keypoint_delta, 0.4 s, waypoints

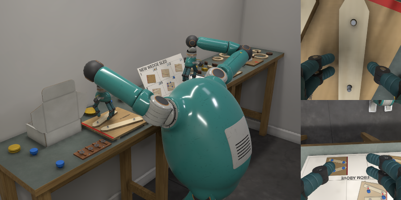R 236 697 1902, 0 100 0, -65 0 -76, 49, tips 0 -34 146, 12 32 147, -12 32 147. L -255 815 1668, 0 100 0, -90 0 44, 51, tips 0 35 145, 12 -33 146, -12 -33 146. Base. Camera 865, 0 40 92, 100 0 0

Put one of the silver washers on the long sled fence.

R500500500503500503497500496t500500500i500500500m500500500 L496464479496500501504500497t500500500i500500500m500500500 B500500500
